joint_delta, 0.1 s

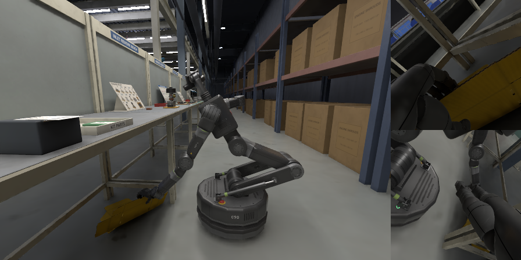R joints 106 147 -82 137 135 -84 -94, 188 -383 664, 0 0 -100, 17 99 0, 30, tips 56 104 74, 26 144 97, 4 153 102, -18 145 97, -41 124 84. L joints 55 -2 4 20 111 -34 -139, 646 99 191, 40 -23 -89, -71 53 -46, 42, tips 15 -18 124, 21 -76 125, 4 -75 125, -12 -76 121, -27 -78 109. Torso joints 12. Base. Camera 137 1257 938, 10 -98 -18, -99 -10 -2

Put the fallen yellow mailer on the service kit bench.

R500499498500499501500499t500500500m500500500l500500500 L545499501406565486419499t500500500i500500499m500501501r500500500l500500500 B500500500
